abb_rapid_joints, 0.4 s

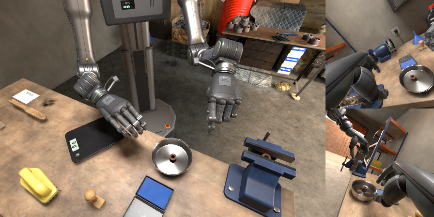R joints 17 9 102 45 -48 -20, 713 -148 1008, 47 45 -76, 73 29 62, 30, tips 18 32 148, 25 79 149, 5 80 149, -15 81 145, -33 83 130. L joints 40 2 86 24 -67 -15, 811 71 1059, 31 -21 -93, -80 47 -38, 38, tips 18 -17 148, 18 -95 149, 7 -52 88, -11 -48 79, -25 -47 70. Torso joints 855. Camera 1081 -176 1463, -67 21 -71, 31 95 -1
T_ROB_R: MoveAbsJ [17.0,9.1,101.9,44.9,-48.4,-19.6], vmax, fine, tool0;
T_ROB_R: g_MoveTo 30.1;
T_ROB_R: Set_thumb [17.8,31.8,147.6];
T_ROB_R: Set_index [24.9,79.3,149.3];
T_ROB_R: Set_middle [4.9,80.0,148.9];
T_ROB_R: Set_ring [-14.8,80.6,144.7];
T_ROB_R: Set_little [-32.8,83.0,130.1];
T_ROB_L: MoveAbsJ [40.1,2.3,86.1,23.6,-67.0,-15.2], vmax, fine, tool0;
T_ROB_L: g_MoveTo 38.2;
T_ROB_L: Set_thumb [17.5,-17.0,148.1];
T_ROB_L: Set_index [17.7,-94.5,149.4];
T_ROB_L: Set_middle [6.9,-51.6,88.4];
T_ROB_L: Set_ring [-11.5,-48.0,78.6];
T_ROB_L: Set_little [-25.2,-47.0,70.4];
Set_torso [854.7];

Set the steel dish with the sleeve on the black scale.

T_ROB_R: MoveAbsJ [21.0,7.4,90.8,55.5,-48.2,-44.2], vmax, fine, tool0;
T_ROB_R: g_MoveTo 30.2;
T_ROB_R: Set_thumb [17.9,31.5,147.6];
T_ROB_R: Set_index [24.8,79.5,149.3];
T_ROB_R: Set_middle [4.9,80.1,148.9];
T_ROB_R: Set_little [-32.6,83.4,130.0];
T_ROB_L: MoveAbsJ [32.4,6.5,96.2,24.1,-55.4,-25.4], vmax, fine, tool0;
T_ROB_L: g_MoveTo 38.4;
T_ROB_L: Set_thumb [17.6,-17.3,148.1];
T_ROB_L: Set_index [17.6,-94.0,149.4];
T_ROB_L: Set_middle [7.3,-52.2,87.8];
T_ROB_L: Set_ring [-11.5,-48.1,78.7];
T_ROB_L: Set_little [-24.9,-47.0,70.5];
